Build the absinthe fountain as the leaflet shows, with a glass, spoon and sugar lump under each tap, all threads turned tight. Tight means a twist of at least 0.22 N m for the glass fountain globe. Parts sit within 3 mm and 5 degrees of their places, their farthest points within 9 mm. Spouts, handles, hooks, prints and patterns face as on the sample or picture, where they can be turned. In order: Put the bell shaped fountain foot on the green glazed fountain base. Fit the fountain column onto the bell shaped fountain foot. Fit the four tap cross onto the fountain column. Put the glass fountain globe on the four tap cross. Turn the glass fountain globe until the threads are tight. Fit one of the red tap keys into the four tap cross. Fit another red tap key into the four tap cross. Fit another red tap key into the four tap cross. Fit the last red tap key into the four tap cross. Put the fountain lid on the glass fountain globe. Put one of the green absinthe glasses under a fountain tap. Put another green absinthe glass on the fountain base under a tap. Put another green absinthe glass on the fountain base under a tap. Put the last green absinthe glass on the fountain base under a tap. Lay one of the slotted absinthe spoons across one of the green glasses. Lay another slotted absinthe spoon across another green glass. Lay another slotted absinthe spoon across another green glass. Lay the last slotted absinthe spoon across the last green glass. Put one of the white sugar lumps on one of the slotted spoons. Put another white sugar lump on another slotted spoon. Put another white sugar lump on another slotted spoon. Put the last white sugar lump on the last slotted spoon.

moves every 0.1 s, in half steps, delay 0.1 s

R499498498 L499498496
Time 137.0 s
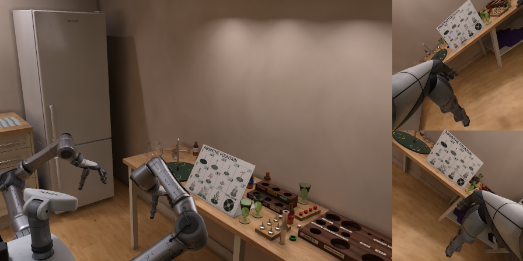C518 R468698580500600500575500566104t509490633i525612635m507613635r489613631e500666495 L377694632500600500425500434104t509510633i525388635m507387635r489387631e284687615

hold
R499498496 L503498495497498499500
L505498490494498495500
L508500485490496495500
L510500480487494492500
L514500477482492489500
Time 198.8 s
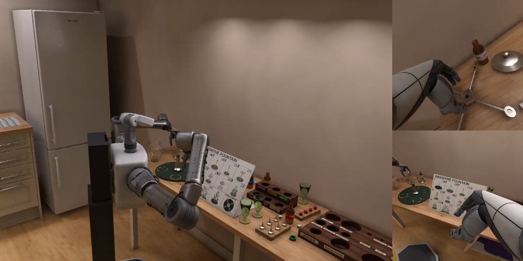C518 R495665636471590534577501564022t514524634i516578635m507547579r489543571e490674534 L465725877500600500424500435057t513486634i525412636m507412635r489457572e369673818

hold
R499498498
hold
hold
hold
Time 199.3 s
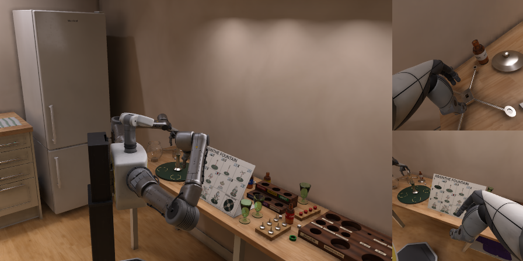C518 R495665635472590533577500564022t514524634i516578635m507547579r489543571e490674534 L465725877500600500424500435057t513486634i525412636m507412635r489457572e369673817

hold
R497500499
R498500501
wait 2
R498500496 L499508498
L500522500
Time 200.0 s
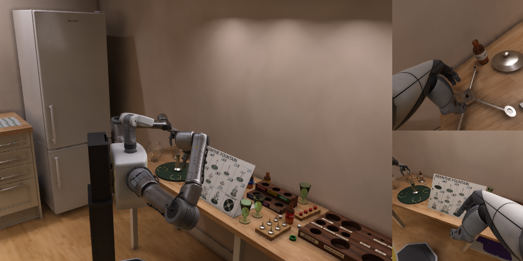C518 R495665636472590533577501564022t514524634i516578635m507547579r489543571e490674534 L465726877500600500424500435057t513486634i525412636m507412635r489457572e369673817

L500534500
L500540500502500499500
L499538498e508496503
L499530498e507492501
L499520498e507492501
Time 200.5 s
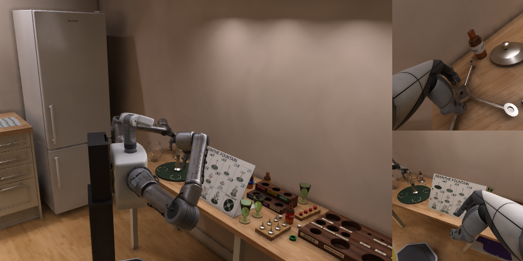C518 R495666636472590533577500564022t514524634i516578635m507547579r489543571e491674534 L466736878500600500424500435057t513486634i525412636m507412635r489457572e370672818

L496514497
L496506497
L499502498
L499498498
Lt500498500i500502500m500502500
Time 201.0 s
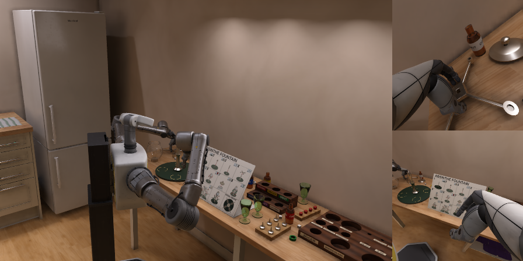C518 R495666636472590533577500564022t514524634i516578635m507547579r489543571e490674534 L465739878500600500424500435057t513486634i525412636m507412635r489457572e370672818

Lt501495500i500505500m500505500
Lm500505500
Lt501496500i500505500m500505500
Lt501496500i500505500m500505500
Li500505500m500505500
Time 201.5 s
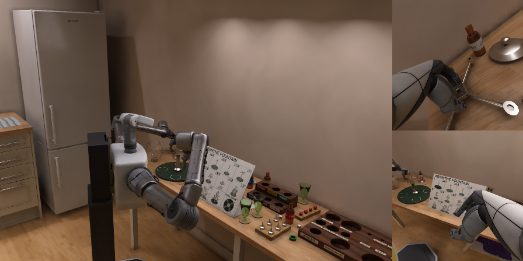C518 R495666636472590533577500564022t514524634i516578635m507547579r489543571e490674534 L465739878500600500424500435046t513480634i525418636m507418635r489457572e370672818

Lt501497500i500505500m500505500
Lt501497500i500505500m500505500
Lt501496500i500505500m500505500
Li500506500m500500499
Lt500496499i500503499m500503499
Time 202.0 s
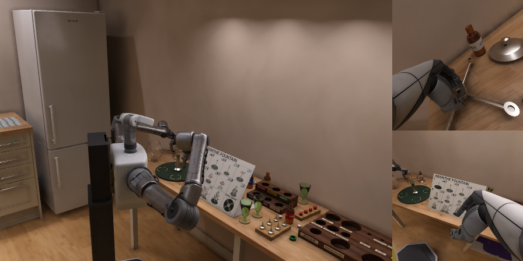C518 R495666636472590533577501564022t514524634i516578635m507547579r489543571e490674534 L465739878500600500424500435036t514477634i525425636m507425636r489457572e370672818

Lt501483496i499507498m500508497r500500497
Lt503472492i499513496m499514495
Lt503469491i498515496m499514495r500500497
Lt503469491i498516496m499515495r500500497
Lt503470491r500500497
Lt503470490r500500497
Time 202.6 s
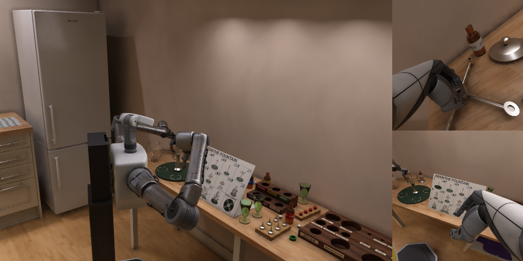C518 R495666636472590533577500564022t514524634i516578635m507547579r489543571e490674534 L465739878500600500424500435032t514475634i525426635m506426635r490457567e370672818

Lt503470490r500500497
Lt503470490r500499497
L499496498t502470490r500499497
L499482498t502470490
L498464496t502470490r500499498
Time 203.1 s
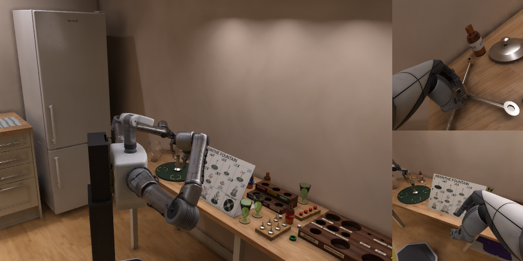C518 R495666636472590533577501564022t514524634i516578635m507547579r489543571e490674534 L465739878500600500424500435032t514474634i525426636m506426635r489456562e370672818

L499448489500504500500t502470490
L500438478500510500500t502470490r499499499
L504432458500522500500t502470490r499498499
L505430442500530500500t502470490
L506430435500534500500t502470490
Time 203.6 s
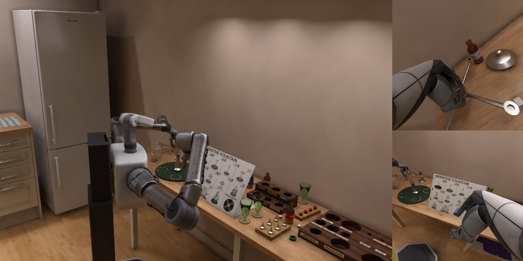C518 R495666636472590533577501564022t514524634i516578635m507547579r489543571e490674534 L466724872500600500417501444032t514474634i525426636m506426635r489454560e365676817

L507430432500536500500t502470490
L508430429498538501500t502470490i499516495
L508430429498538501500t502470490e505492502
L506428430500538500500t502470490e508488503
L506428430500538500500t502470490i498516495e513486505
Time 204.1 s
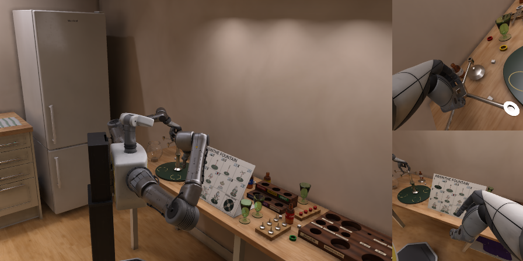C518 R495666636472590533577501564022t514524634i516578635m507547579r489543571e490674534 L468708856500600500404501472032t514474634i526426636m506426635r488453560e364678816

L506430430498536501500t502470490e515480504
L506430430498536501500t502470490
L508430429498538501500t502470490
L508430429498538501500t502470490
L508434429498536501500t502470490
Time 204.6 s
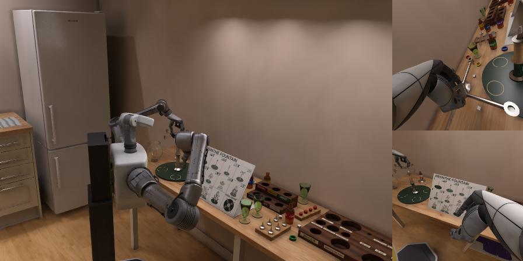C518 R495666636472590533577501564022t514524634i516578635m507547579r489543571e490674534 L469690837500600501400500506032t514475634i526426636m506426635r488453560e367674817

L506440430498536501500t502470490
L507446428500536500500t502470490
L508454425500538500500t502470490
L507466423498538501500t501470490
L508474420498536501500t501470490
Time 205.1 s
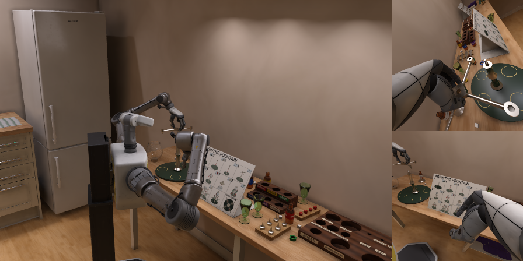C518 R495666636472590533577501564022t514524634i516578635m507547579r489543571e490674534 L472675817500600501410500543032t514475634i526426636m506426635r488453560e375664818

L509486418497536499500t501470490
L508496416497536499500t501470490m500515495
L506508417498534501500t501470490
L507514423500532500500t501470490
L506512439499524498500t501470490
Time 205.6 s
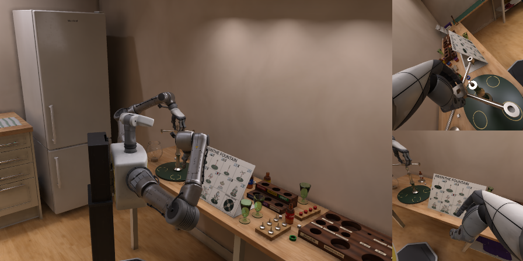C518 R495666636472590533577501564022t514524634i516578635m507547579r489543571e490674534 L474674797500600500426500567032t514475634i526427636m507426636r488453560e378658817

L503508461497516499500t501470490
L499504480t501470490
Lt501470490
Lt502470490
Lt502470490
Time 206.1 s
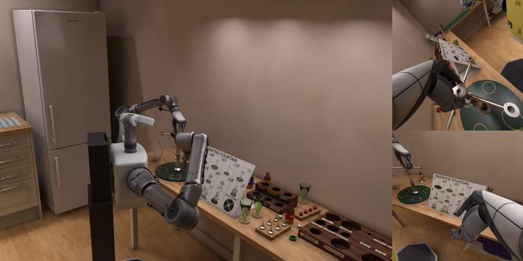C518 R495666636472590533577500564022t514524634i516578635m507547579r489543571e490674534 L475677788500600500436500577032t514475634i526427636m507426636r488453560e380655817

Lt502470490
Lt502470490
L499498498t502470490
L499506498501498497500t502470490
L499514498502496495500t502470490
L497518499t502470490
L498518501t502470490
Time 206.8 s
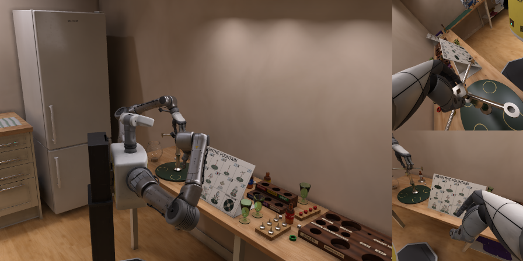C518 R495666636472590533577500564022t514524634i516578635m507547579r489543571e490674534 L475679788503600501434501575032t514475634i526427636m507426636r488453560e378658817

L499518498t502470490e495500498
L499518498t502470490
L497518499t502470490
L497516499t502470490
L497516499t502470490
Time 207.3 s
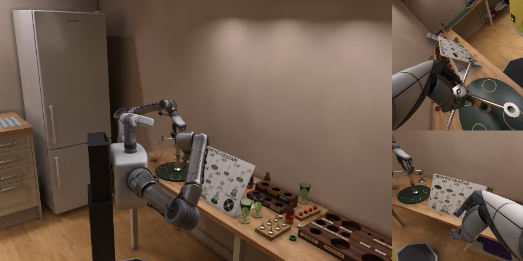C518 R495666635472590533577501564022t514524634i516578635m507547579r489543571e490674534 L475684788503600500434501575032t514475634i526427636m507426636r488453560e377659817

L499512498t502470490
L499506498t502470490
Lt502470490
Lt502470490
Lt502470490
Lt502470490
Lt502470490
L497500499t501477494i498512497m499511496
Lt500492499i499504499m500504499
Lt500501500i500499500m500499500
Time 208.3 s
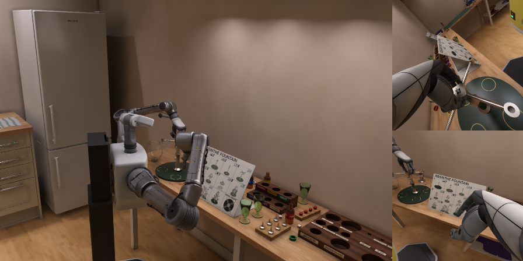C518 R495666635472590534577500564022t514524634i516578635m507547579r489543571e490674534 L475687788503600501434501575032t514475634i526427636m507426636r488453560e377660818

hold
Li500499500m500499500
Lt500500499i500499500m500499500
Lt500502500i500497500m500497500
Lt499506500i500493500m500493500r500502503
Lt499508500i500491499m500491499r501503507
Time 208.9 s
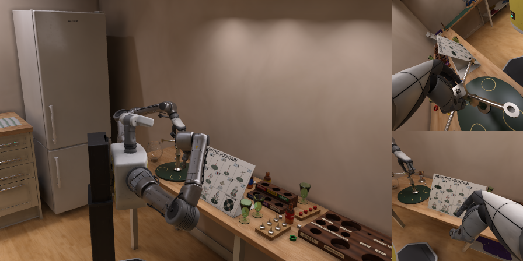C518 R495666635472590533577500564022t514524634i516578635m507547579r489543571e490674534 L475688788503600501434501575042t514479634i526421636m507421636r489454561e377661818

Lt499504500m499494499r501503507
Li500497500r500501506
Lr500500504
Lr500500503
Lr500500502
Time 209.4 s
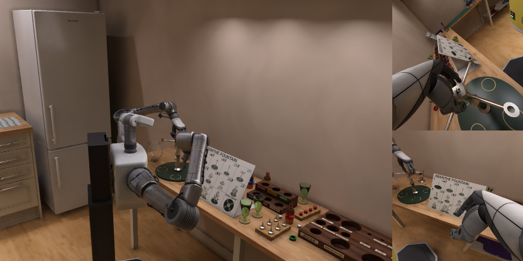C518 R495666635472590533577500564022t514524634i516578635m507547579r489543571e490674534 L475688788503600501434501575052t513483634i526415635m507415635r489456571e377661818

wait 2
L497482499
L497466499
L496450500
L492444502500498500500t500502500i500498500m500498500
L482454513500492500500t499505500i500495500m500495500
